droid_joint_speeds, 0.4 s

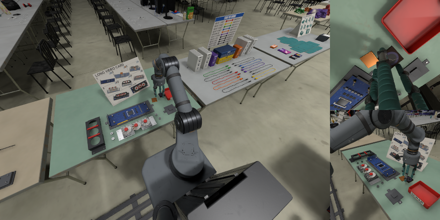R joints 32 -24 58 67 -17 64 -24, 658 -153 73, -1 1 -100, -5 -100 -1, 58. Torso joints 775. Base. Camera 5 134 800, 53 -27 -81, -46 -89 0

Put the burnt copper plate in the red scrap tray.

[-0.02, 0.48, 0.35, -0.78, -0.17, 0.52, -0.61, 0.62, 0.000, 0.000, 0.000, 0.000]
